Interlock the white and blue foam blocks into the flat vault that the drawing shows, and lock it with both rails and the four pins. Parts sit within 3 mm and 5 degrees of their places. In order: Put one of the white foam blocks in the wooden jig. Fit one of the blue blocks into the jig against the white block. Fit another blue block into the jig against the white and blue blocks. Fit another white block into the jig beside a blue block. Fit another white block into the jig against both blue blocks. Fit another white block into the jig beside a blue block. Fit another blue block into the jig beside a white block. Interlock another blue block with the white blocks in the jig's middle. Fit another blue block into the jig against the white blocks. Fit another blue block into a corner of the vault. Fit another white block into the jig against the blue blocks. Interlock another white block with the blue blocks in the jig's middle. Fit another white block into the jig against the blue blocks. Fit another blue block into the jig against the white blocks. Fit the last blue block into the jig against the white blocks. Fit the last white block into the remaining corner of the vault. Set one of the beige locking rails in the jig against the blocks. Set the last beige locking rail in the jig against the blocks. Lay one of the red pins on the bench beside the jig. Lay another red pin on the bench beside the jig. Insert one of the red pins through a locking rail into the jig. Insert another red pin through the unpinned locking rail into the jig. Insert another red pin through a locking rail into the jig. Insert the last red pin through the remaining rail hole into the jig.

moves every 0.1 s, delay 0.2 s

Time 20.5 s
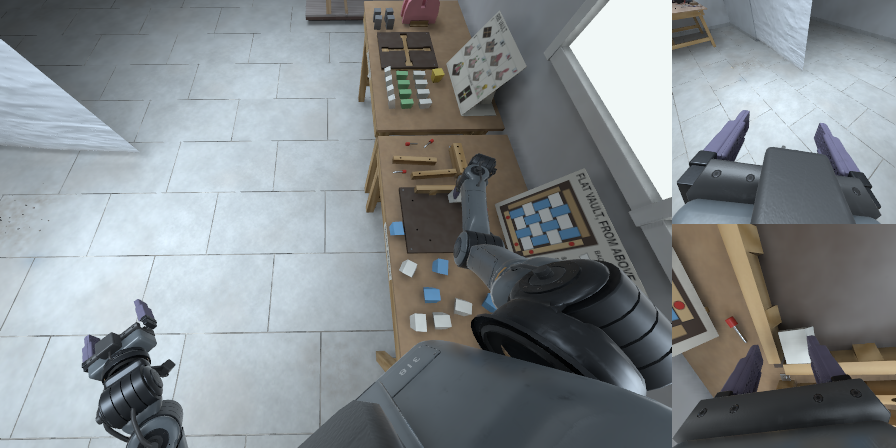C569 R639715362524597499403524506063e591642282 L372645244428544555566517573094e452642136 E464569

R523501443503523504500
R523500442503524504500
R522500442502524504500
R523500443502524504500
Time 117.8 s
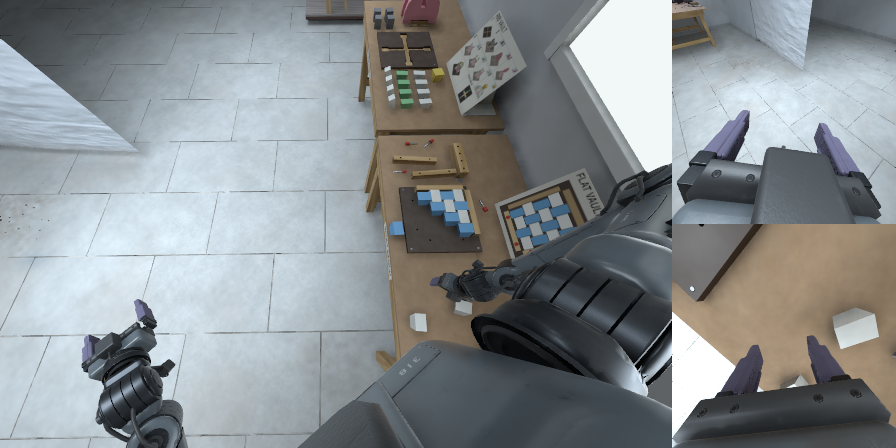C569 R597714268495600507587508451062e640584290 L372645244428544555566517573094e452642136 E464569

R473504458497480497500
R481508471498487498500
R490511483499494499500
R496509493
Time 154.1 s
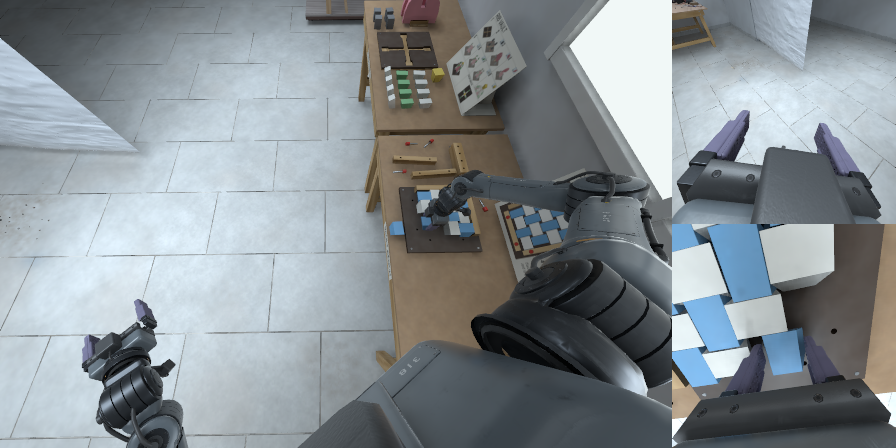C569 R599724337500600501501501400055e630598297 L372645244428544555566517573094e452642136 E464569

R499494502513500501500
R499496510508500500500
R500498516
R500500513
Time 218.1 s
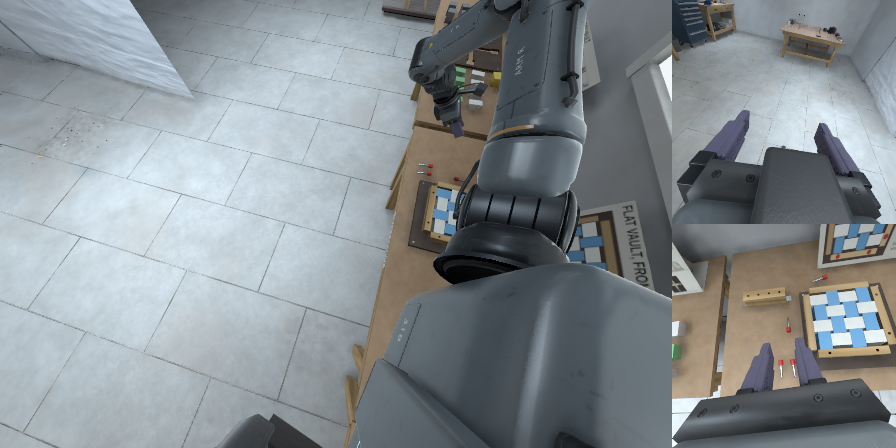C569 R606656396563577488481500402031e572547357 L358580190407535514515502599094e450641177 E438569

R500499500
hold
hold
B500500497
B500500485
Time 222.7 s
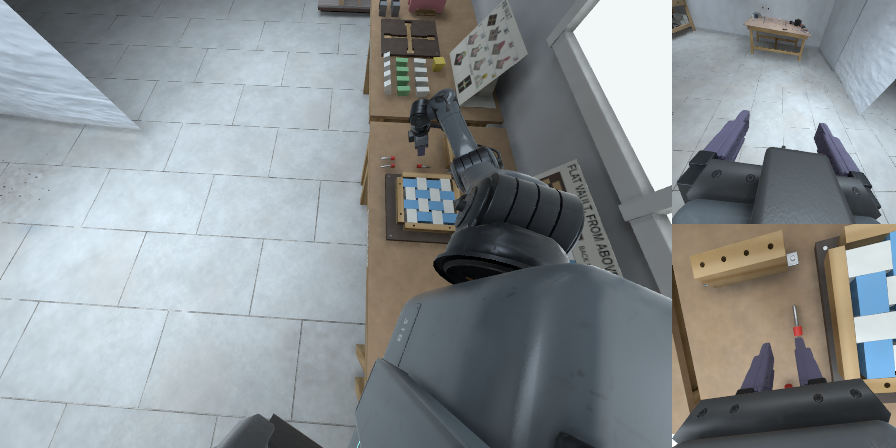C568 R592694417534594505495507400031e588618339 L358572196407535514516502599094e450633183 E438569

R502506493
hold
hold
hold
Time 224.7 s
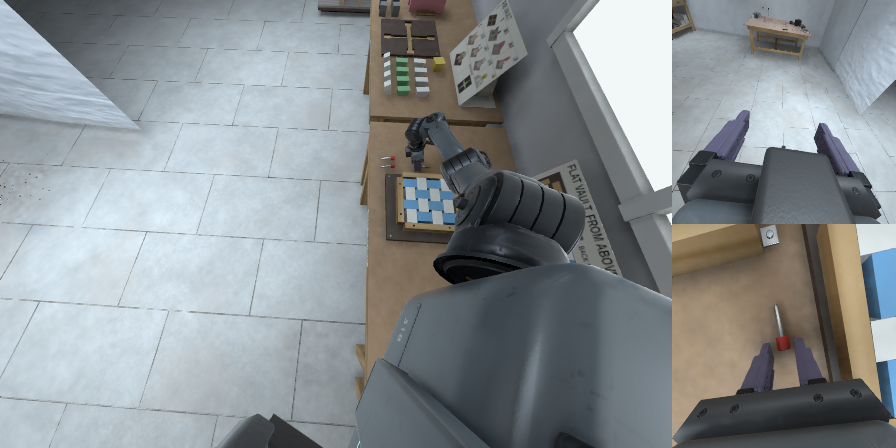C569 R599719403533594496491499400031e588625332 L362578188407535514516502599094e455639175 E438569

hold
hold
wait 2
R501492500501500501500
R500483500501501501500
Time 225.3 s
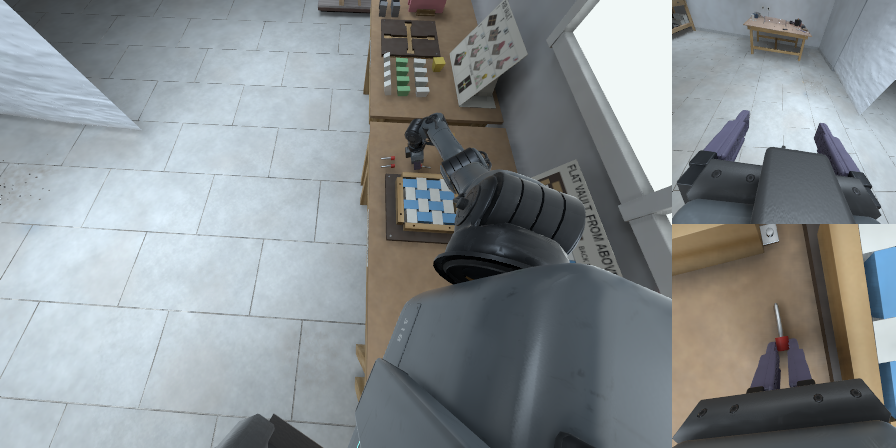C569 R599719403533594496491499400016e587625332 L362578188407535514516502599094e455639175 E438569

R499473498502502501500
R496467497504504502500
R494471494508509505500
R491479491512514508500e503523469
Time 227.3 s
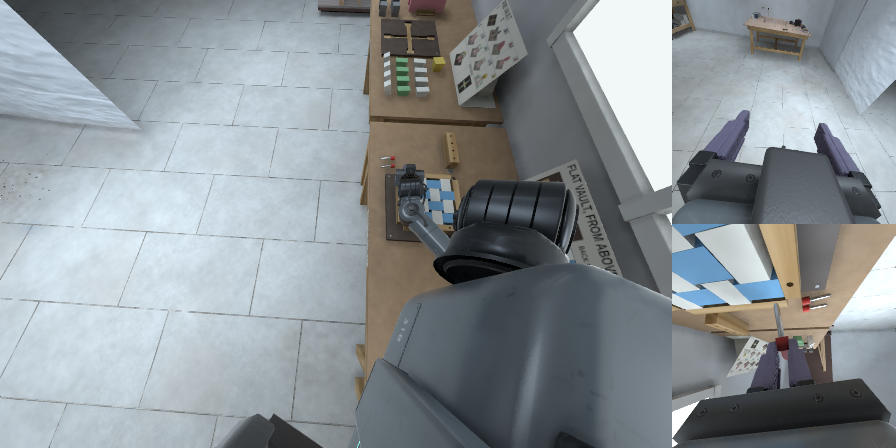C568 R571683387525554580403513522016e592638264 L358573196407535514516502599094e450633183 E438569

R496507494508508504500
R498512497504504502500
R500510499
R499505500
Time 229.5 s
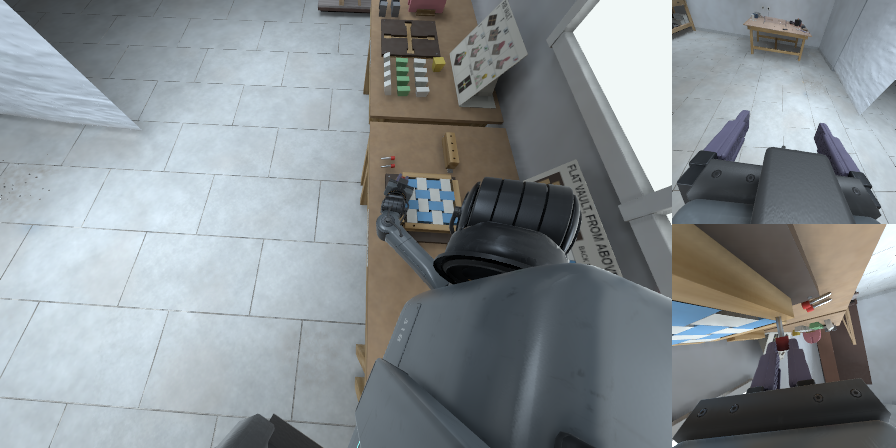C568 R568693382536544582409499541016e576643261 L358573196407535514516502599094e450633183 E438569

R500505500
R500505500
R500505500
R500505500
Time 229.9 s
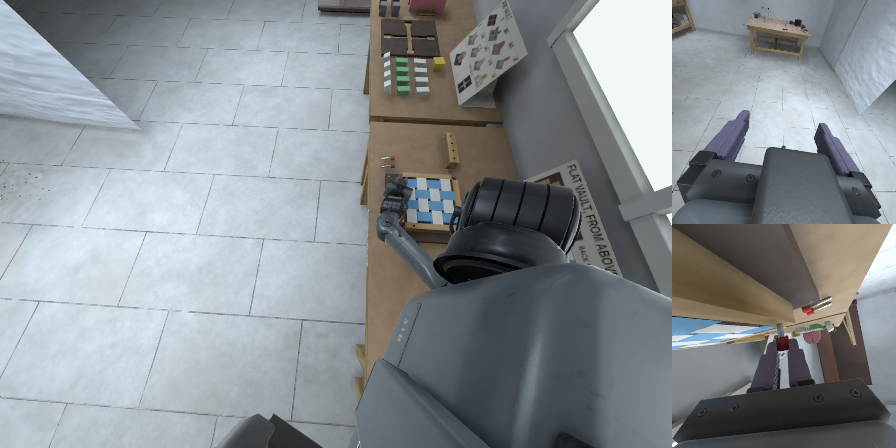C568 R568695382536544582409498541016e576644261 L358573196407535514516502599094e450633183 E438569

R500505500
R500507499
R500508498
R500501498500500500500
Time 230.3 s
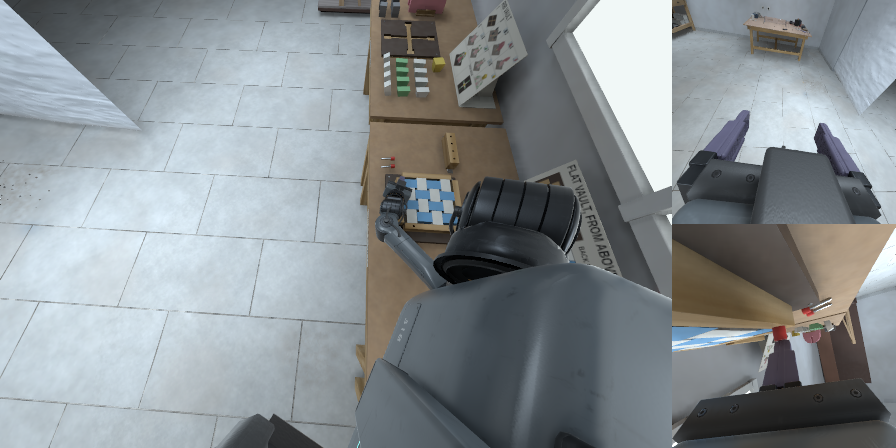C569 R573701375537543583409498541000e580649254 L362578188407535514516502599094e455639175 E438569

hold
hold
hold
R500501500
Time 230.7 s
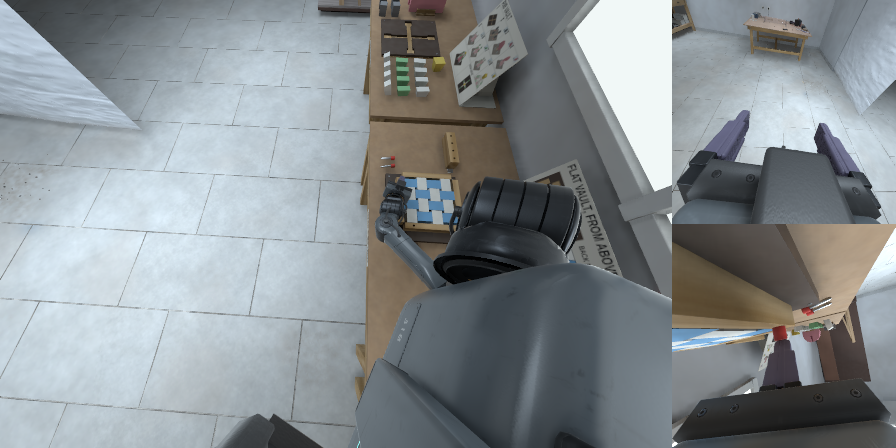C568 R568696383537542583409498541000e575644262 L358573196407535514516502599094e450633183 E438569

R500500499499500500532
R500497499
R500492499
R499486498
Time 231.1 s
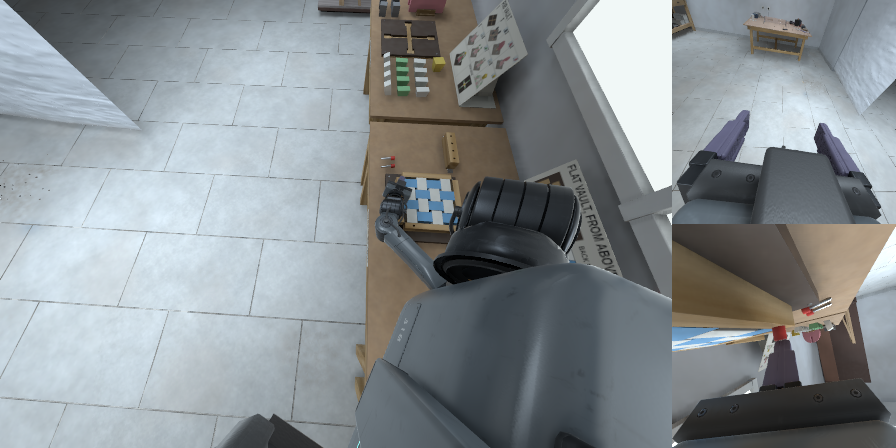C568 R568696383536543583409498541000e575644262 L358572196407535514516502599094e450633183 E438569

R499481497
R498474497
R499472498499501502500
R500480503497503505500
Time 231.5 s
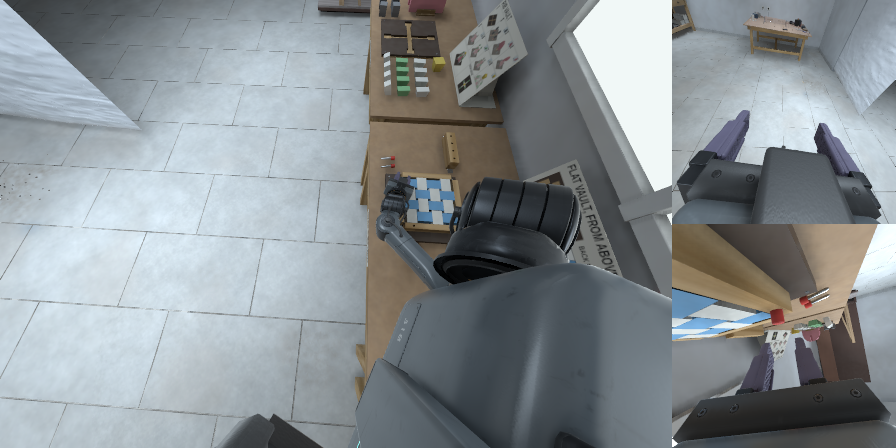C568 R568689382536543583409498541032e576643260 L358572196407535514516502599094e450633183 E438569

R502490508494507509500
R502498512491511514500
R502503515487514518500
R503505518484516522500e476511542
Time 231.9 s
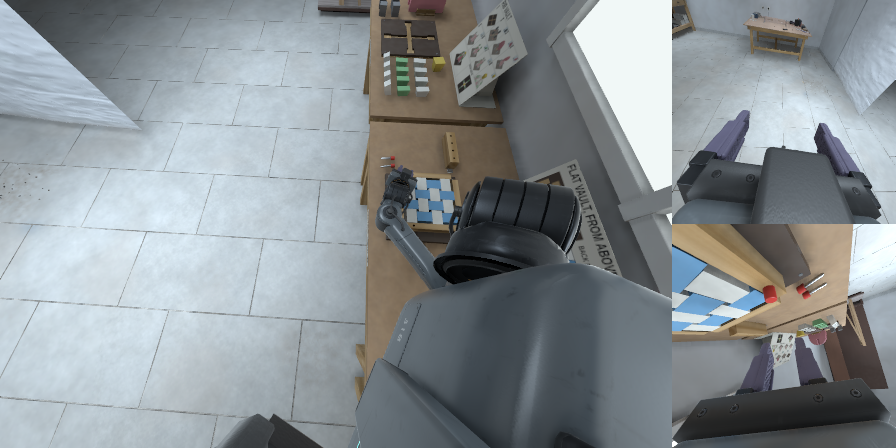C568 R568681384537552577413492548032e574644260 L358573196407535514516502599094e450633183 E438569

R503505519483518525500e477508552
R502505519482518526500e481504560
R499504519483518526500e487499563
R499502520486518526500
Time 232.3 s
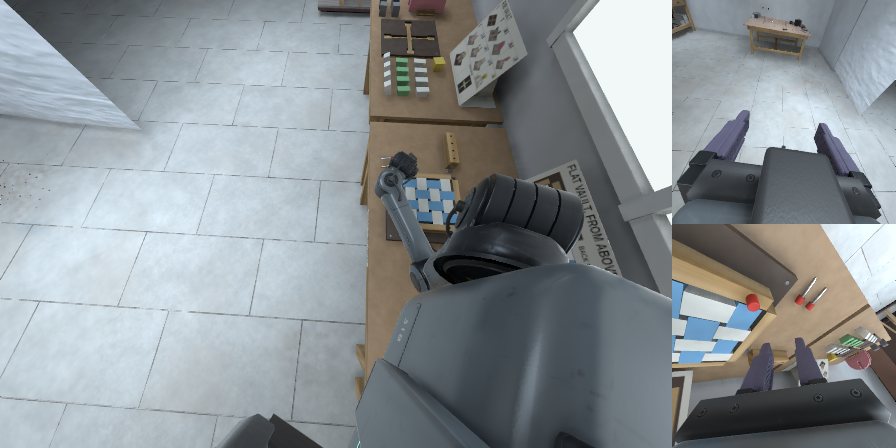C569 R574689383531580552433479571032e568653269 L362578188407535514516502599094e455639175 E438569

R499502521489517526500
R499502521492516526500
R499501521494516525500
R499502521495514524500
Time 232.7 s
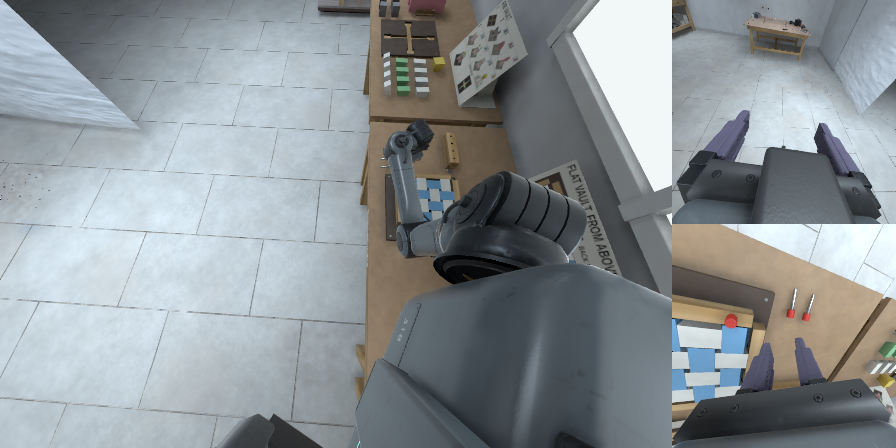C568 R569685399509594532460475588032e556646302 L358573196407535514516502599094e450633183 E438569

R499506519495511521500
R499515515493508517500
R499525510491505512500
R500535506489503507500
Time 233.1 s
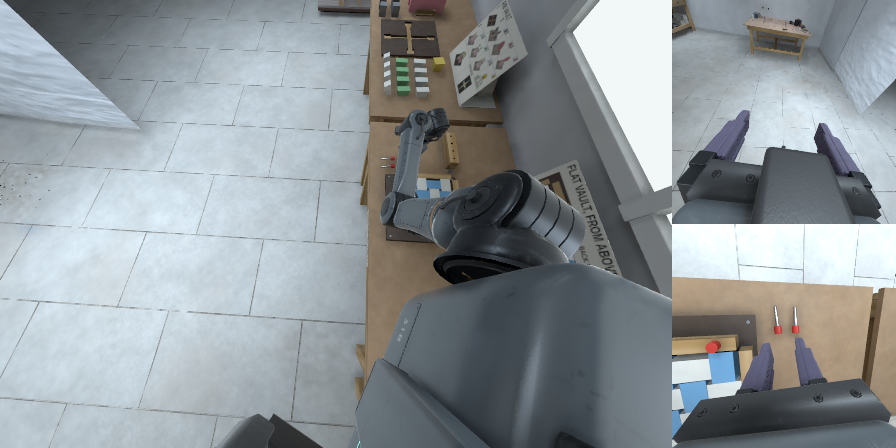C568 R568687409477595523492474596032e545639320 L358573196407535514516502599094e450633183 E438569

R501538503488501503500
R501529501489500501500
R500518500490500501500
R500509499492500500500
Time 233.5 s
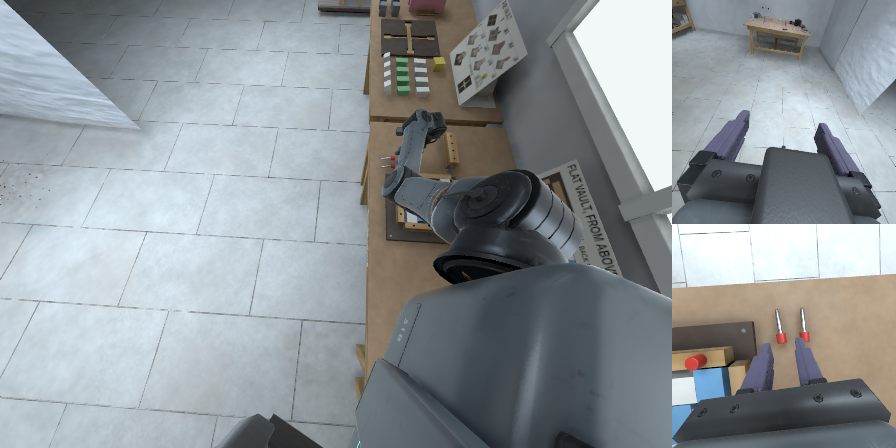C568 R568702412468594508497491600032e547630334 L358573196407535514516502599094e450633183 E438569

R501503499495501500500
hold
R500501499500500500500
hold
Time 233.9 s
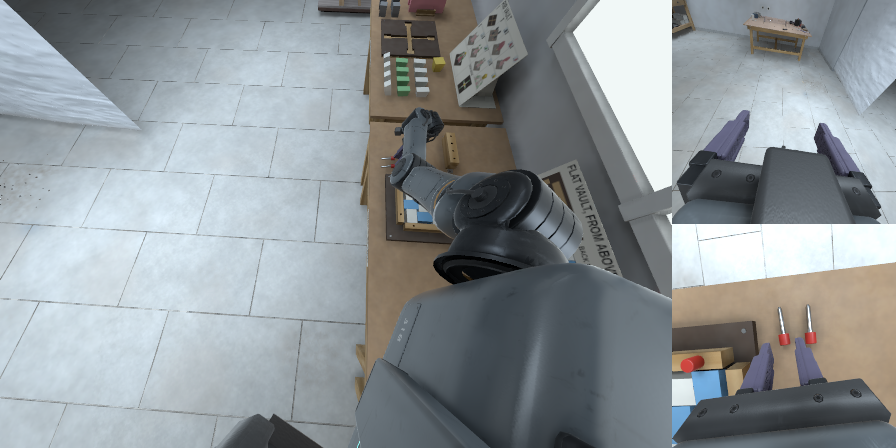C568 R568705412467594498498501600032e552626340 L358573196407535514516502599094e450633183 E438569

R500500500
R500501500
R500507500500501500500
R498513500501502500500
R498514500501502500500
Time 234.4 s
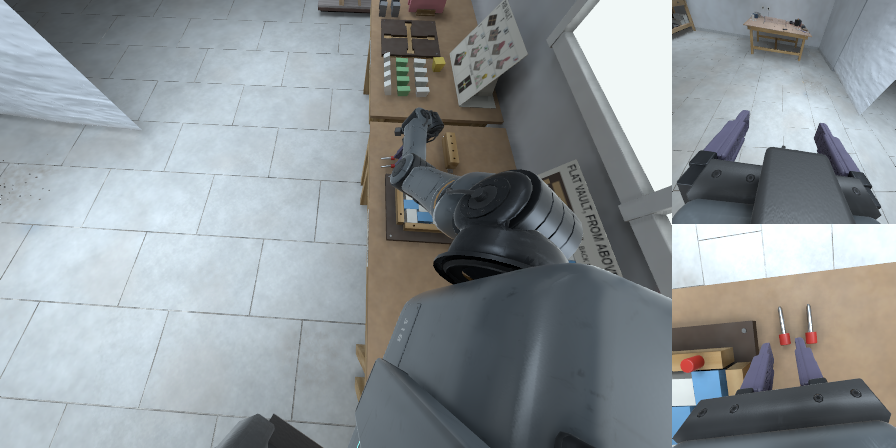C568 R568706411467594499498501600032e552626340 L358573196407535514516502599094e450633183 E438569

R498514500
R500511501
R500508500501501499468
R500505500
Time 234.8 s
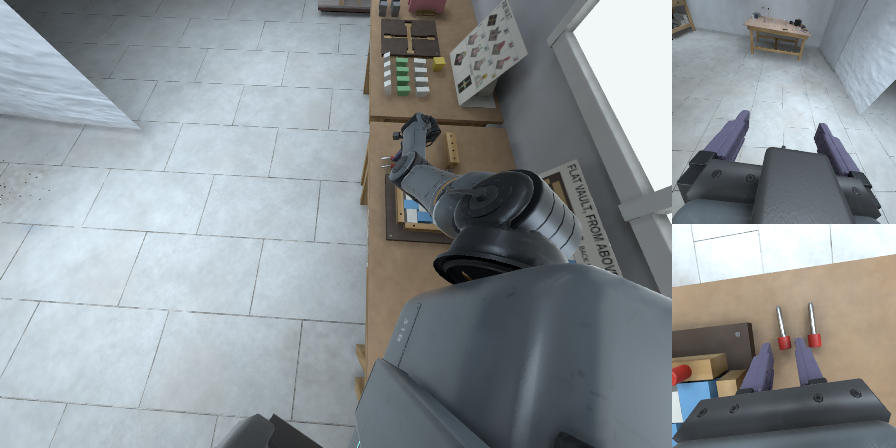C568 R567712411467594500500500600032e552625341 L358572196407535514516502599094e450633183 E438569

R499503499500500500500
R500501500
hold
hold
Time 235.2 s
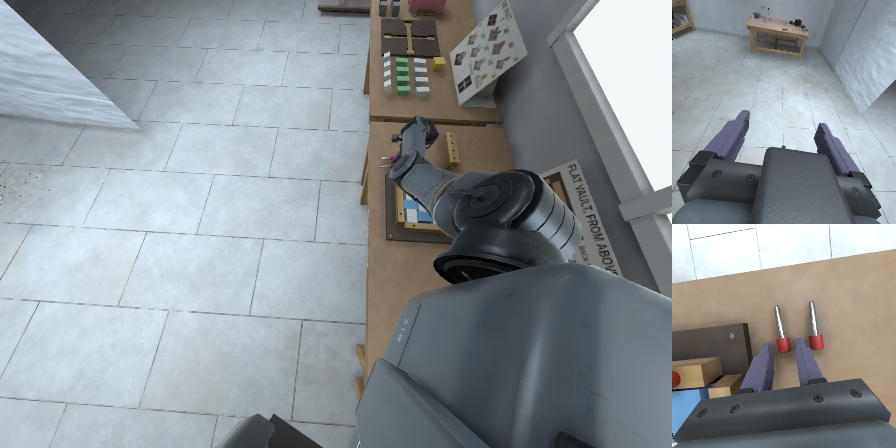C568 R567714411468595501501500600026e552625341 L358572196407535514516502599094e450633183 E438569

hold
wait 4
Re500504496
Re500507492
R500494500
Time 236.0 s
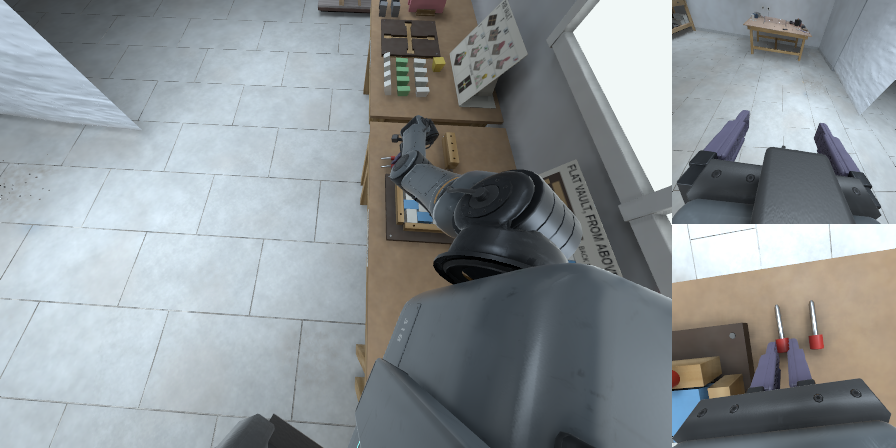C568 R567714411468595500501500600016e552625341 L358573196407535514516502599094e450633183 E438569

R501485500501500500500
R501471502505500500500
R500458502509500499500
R501455495512498495500
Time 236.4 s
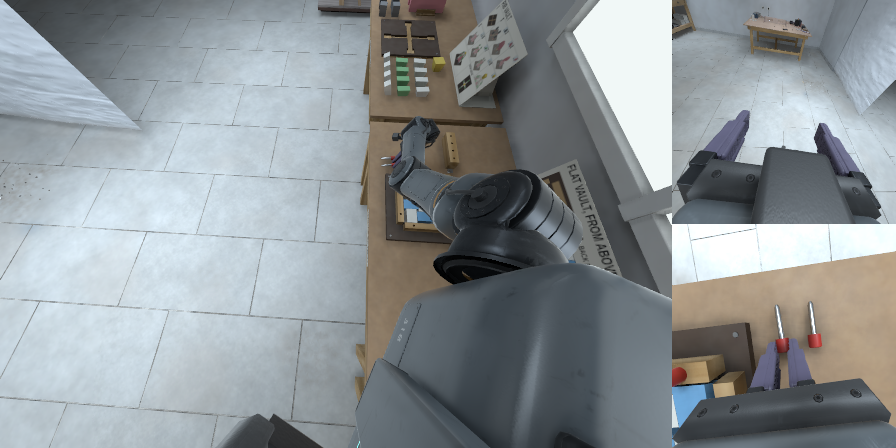C569 R572716404468595501501499600016e555633330 L362578188407535514516502599094e455639175 E438569

R502458486515495491500
R505468471514491485500
R508479455510487478500
R509487446507485474500
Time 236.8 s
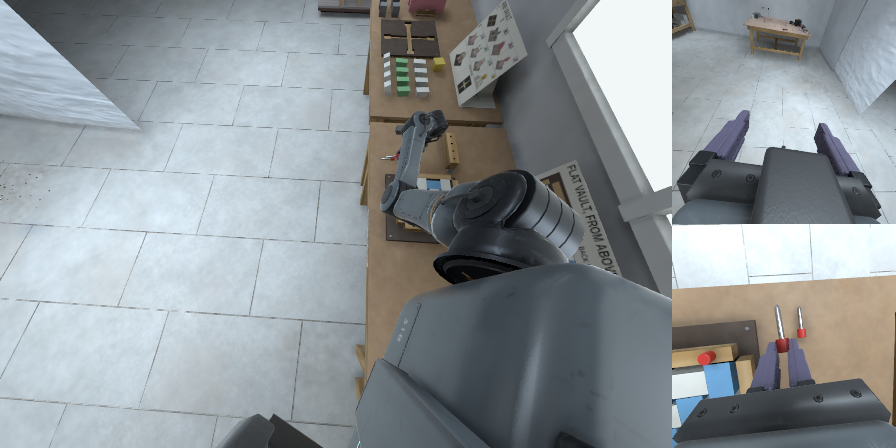C569 R573697401475595518497481598016e549642315 L362578188407535514516502599094e455639175 E438569

R509490445506484474500
R508491446507483475500
R508490447509482475500
R507489445512481475500e563479434
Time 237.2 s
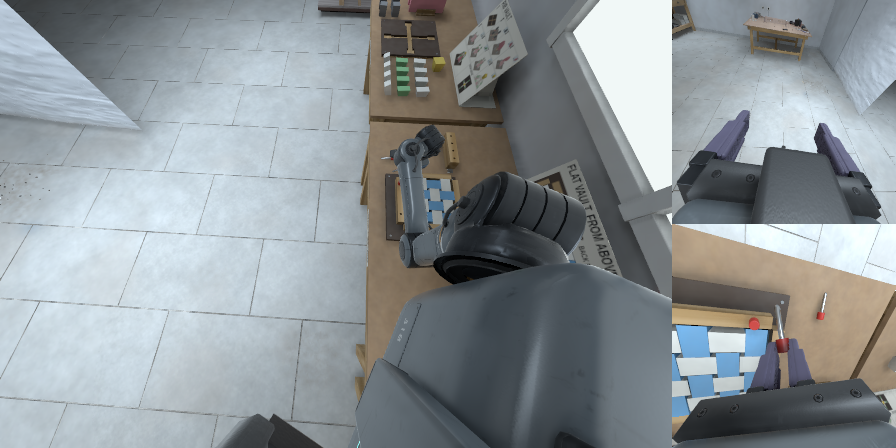C569 R576690380505596529468475591016e566653283 L362578188407535514516502599094e455639175 E438569

R508488444515480474500e549471431
R507487444516480473500e537463428
R506485445518480472500e545453442
R505488447517481474500e545450458
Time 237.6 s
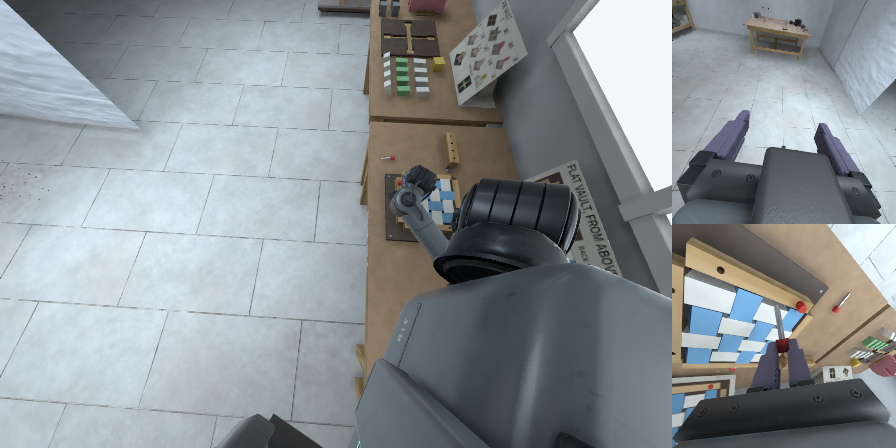C568 R575679364529582550435479573016e587640261 L358573196407535514516502599094e450633183 E438569

R505495454515484478500e534459474
R502505465512487483500e520473486
R501518478507492489500e507490495
R501525489503496494500
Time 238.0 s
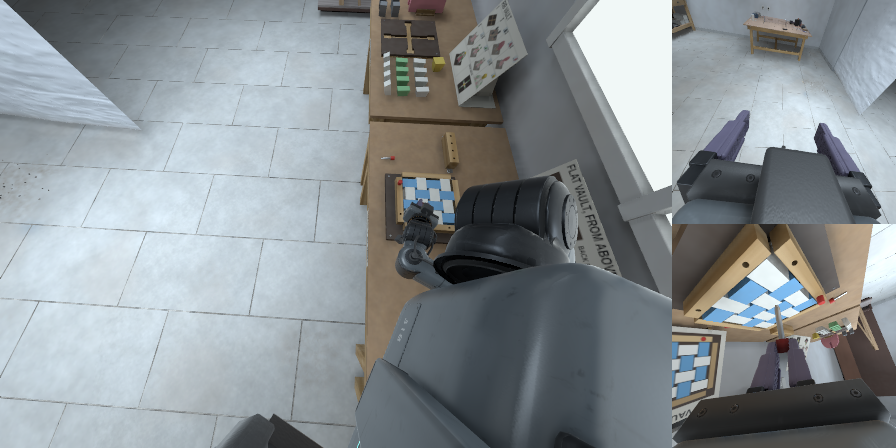C568 R577675341537554576413493548016e603621241 L358573196407535514516502599094e450633183 E438569

R500523496502498497500
R499517499
R500510500
R500504500
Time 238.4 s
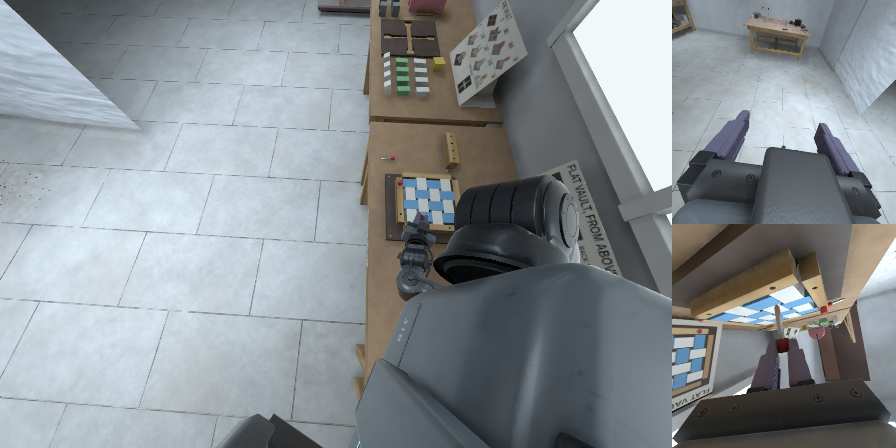C569 R582688327537544582409500541016e609625232 L362578188407535514516502599094e455639175 E438569

hold
R500500500
hold
hold
hold
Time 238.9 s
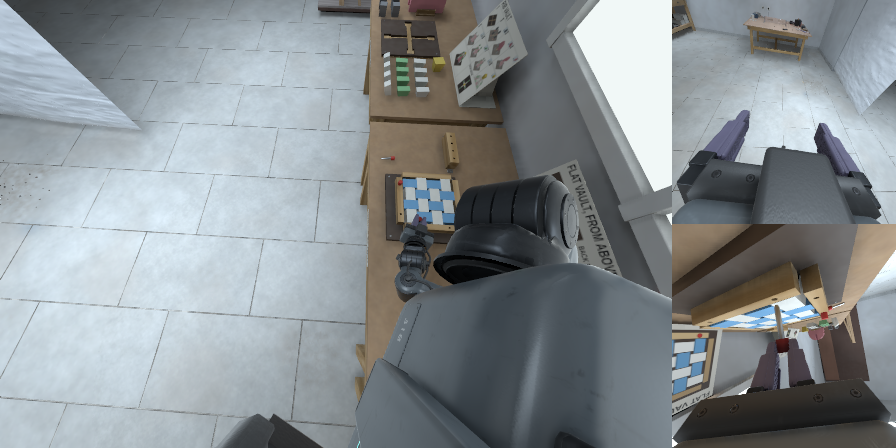C569 R582692327536543582409500540016e608626233 L362578188407535514516502599094e455639175 E438569

R500501500499500500500
R501502500498500501500
R501502500
R501502500499500500500
R500502500499500500500
R500502500498500501500
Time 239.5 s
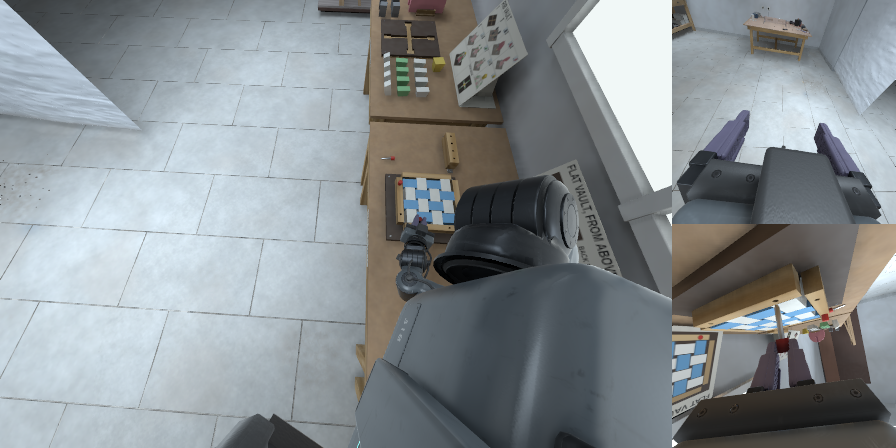C569 R582692327536545582409500540016e608625233 L362578188407535514516502599094e455639175 E438569

R500502500
R500503500
R500505500
R500506500
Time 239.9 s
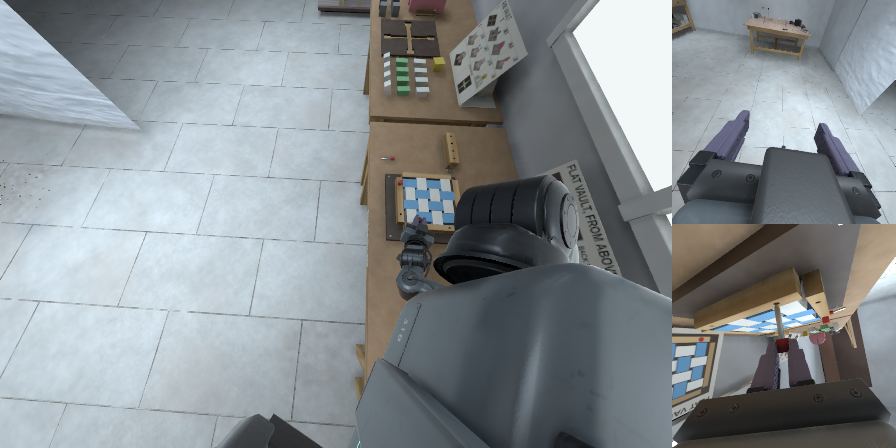C569 R582693327536547581409500540016e609625233 L362578188407535514516502599094e455639175 E438569

R500505500
R500505499
R500505499
R500506500
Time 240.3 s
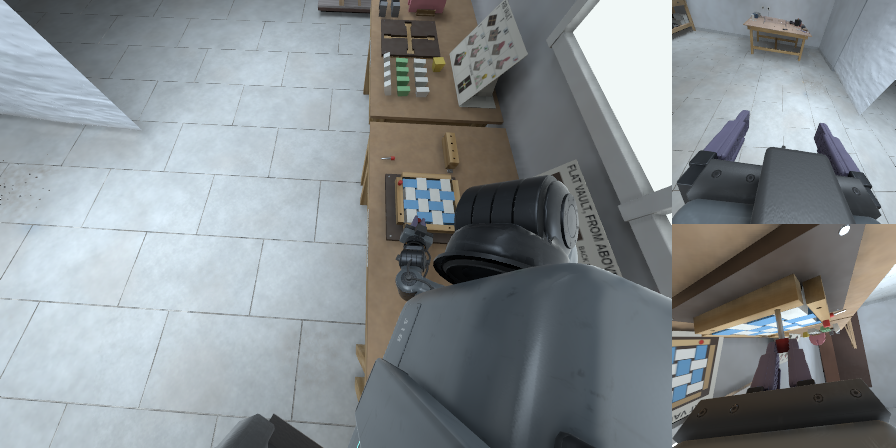C569 R582696327536547581409500540016e608626234 L362578188407535514516502599094e455639175 E438569

R500506500
R499505500
R499505500
R500505500
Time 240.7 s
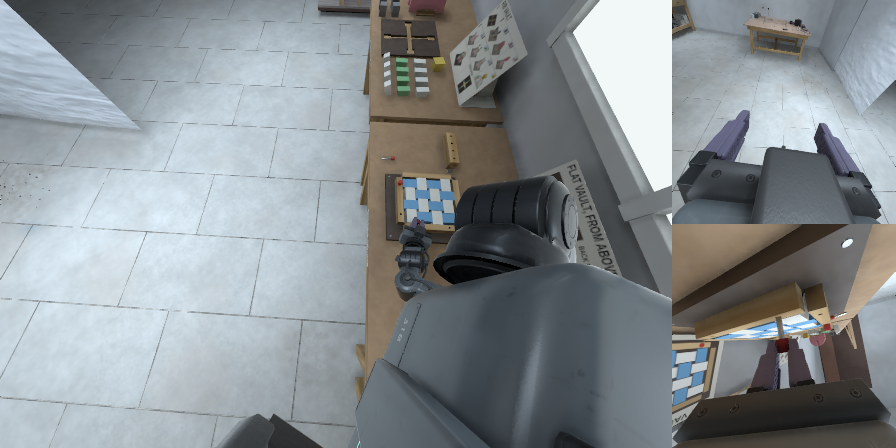C569 R582698327536547581409500540016e607627234 L362578188407535514516502599094e455639175 E438569

R500505500
R500505500
R500505500
R500505500
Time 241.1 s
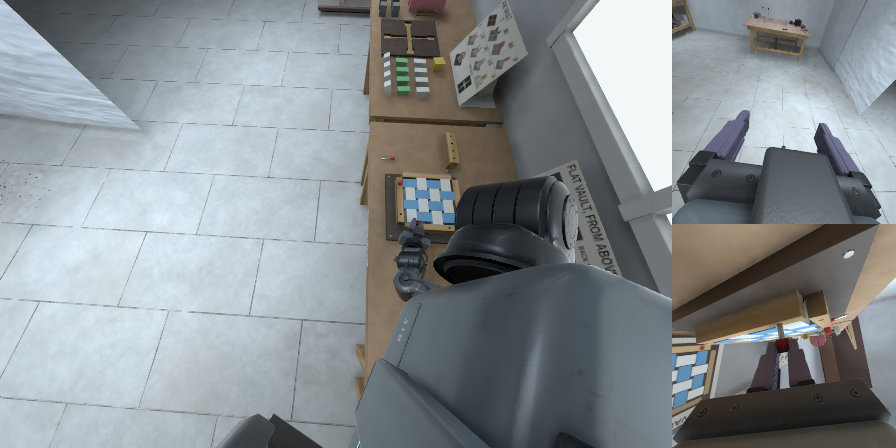C569 R582700327536547581409500540016e607628235 L362578188407535514516502599094e455639175 E438569

R500506500
R500506500
R500505499
R500505499
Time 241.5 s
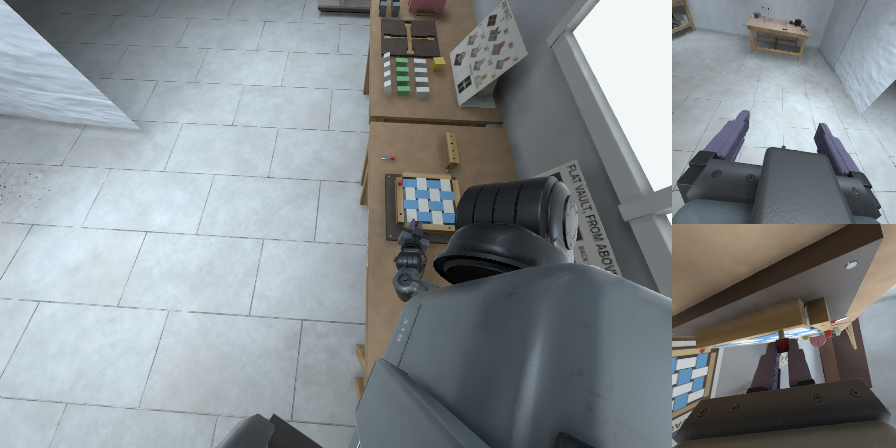C569 R582703327536547581409500540016e606629235 L362578188407535514516502599094e455639175 E438569

R500506499
R500505499
R500503499
hold
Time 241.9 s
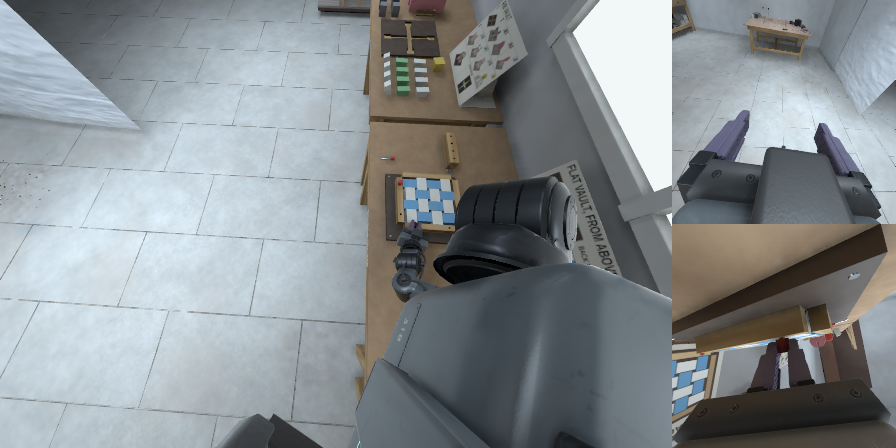C569 R582705327536547581409500540016e605630236 L362578188407535514516502599094e455639175 E438569

hold
R500501499499500500516
R500499499
R499491497
R498482496
R498475497e509490495
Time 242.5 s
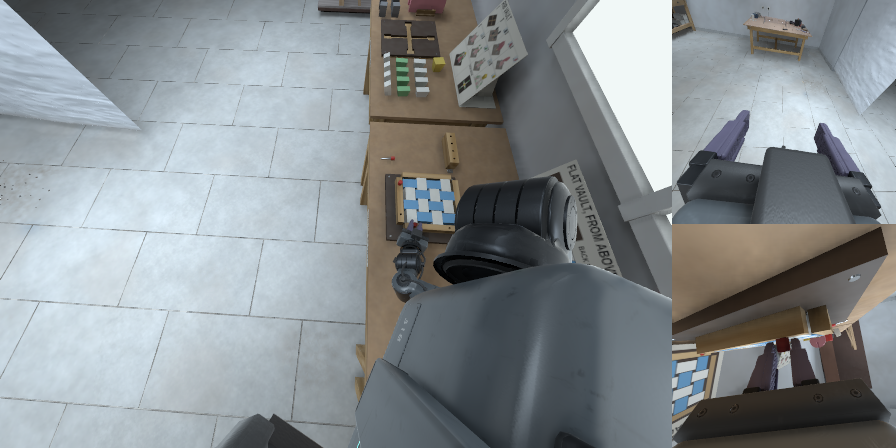C569 R582704327536547581408500540029e605630236 L362578188407535514516502599094e455639175 E438569

R499472501499501502500
R500480513497504506500
R500492526494508511500
R498500541490513516500
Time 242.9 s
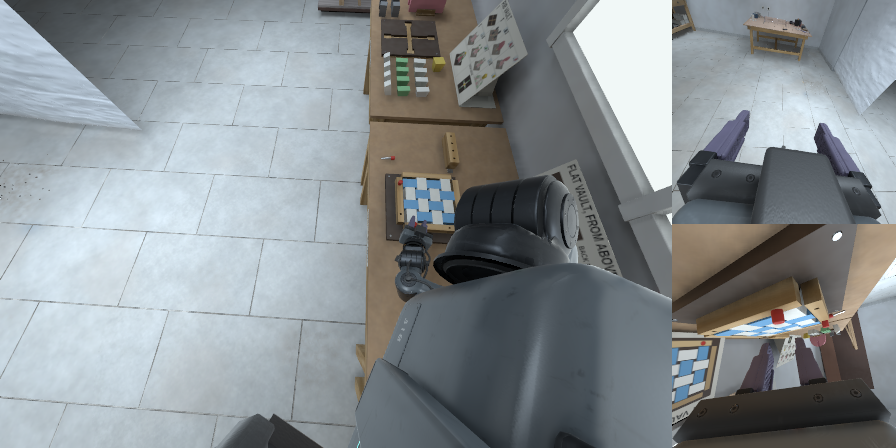C569 R581695326536548580409499541032e608626233 L362578188407535514516502599094e455639175 E438569

R498503550487517521500
R497504552487518522500
R496503550487517522500
R496503547487515520500
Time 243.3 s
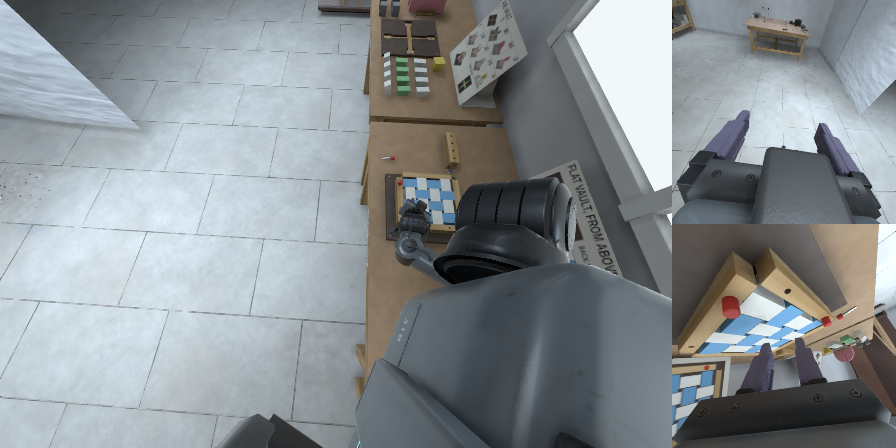C569 R581694342536567565420486558032e606633243 L362578188407535514516502599094e455639175 E438569

R498502542488514518500
R498503538489514518500
R496504539489514519500
R495503544488515519500
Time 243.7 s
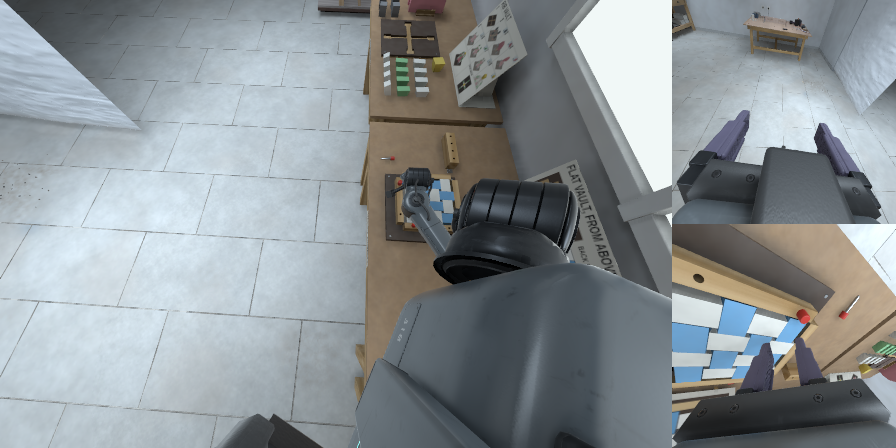C569 R580695366524588541445477581032e591646256 L362578188407535514516502599094e455639175 E438569

R496500550489516520500
R496499556492518522500
R494501558494518523500
R493503556492517523500
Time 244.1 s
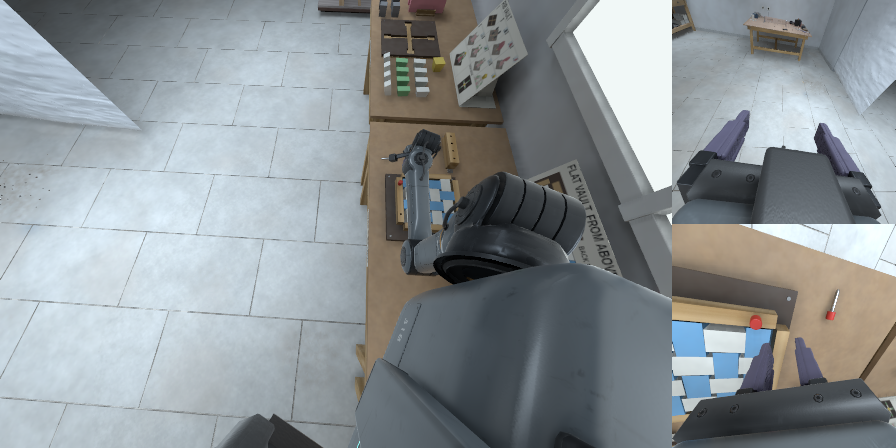C569 R578696386502598522473479594032e563653282 L362578188407535514516502599094e455639175 E438569

R495507550490515521500
R497516537488510515500
R498526522488506509500e521469545
R499527511491504504500e520478528
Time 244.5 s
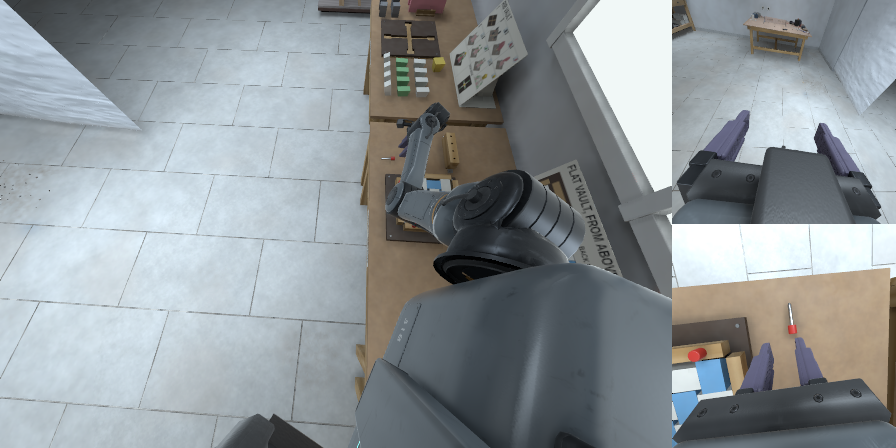C569 R575698407475596513500487599032e554642317 L362578188407535514516502599094e455639175 E438569

R500522505
R501515502
R501508500
hold
